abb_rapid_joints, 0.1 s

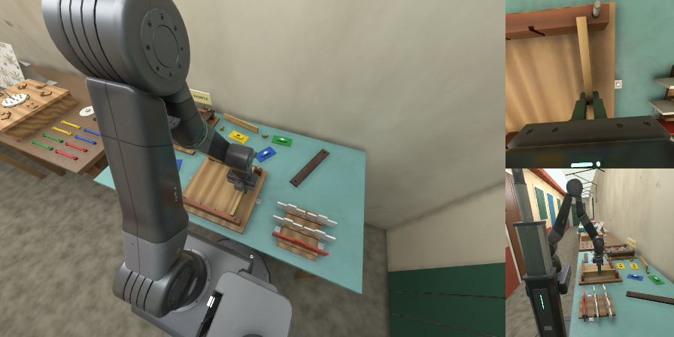R joints 88 38 114 1 28 2, 11 -355 65, 1 0 -100, -100 -1 -1, 11. Torso joints 501. Base. Head -68 56. Camera -145 -68 710, 21 -52 -83, -93 -37 0
MoveAbsJ [87.5,38.1,113.7,0.6,28.2,1.7], vmax, fine, tool0;
g_MoveTo 11.1;
Set_torso [500.8];
Set_base [0.0,0.0,0.0];
Set_head [-68.3,56.1];

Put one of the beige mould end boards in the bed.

MoveAbsJ [87.5,40.1,114.0,0.6,25.9,1.7], vmax, fine, tool0;
g_MoveTo 0.2;
Set_head [-68.3,56.0];
